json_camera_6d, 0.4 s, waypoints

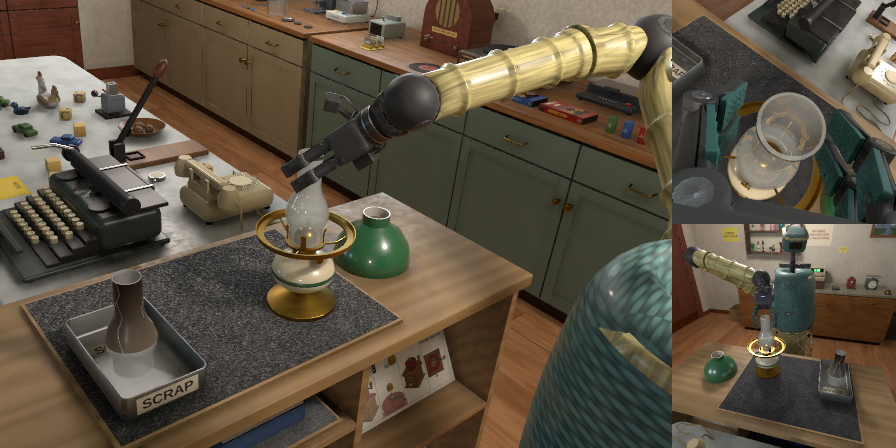R -50 -96 1149, -71 39 59, 46 -38 81, 74. Camera 742, 8 -88 -47
{"arm": {"position": [-0.050, -0.096, 1.149], "rotation": [-0.534, -0.840, -0.091, 0.456, -0.378, 0.806], "gripper": 0.074}}

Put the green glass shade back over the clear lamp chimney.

{"arm": {"position": [0.004, -0.123, 1.124], "rotation": [-0.534, -0.840, -0.091, 0.456, -0.377, 0.806], "gripper": 0.086}}
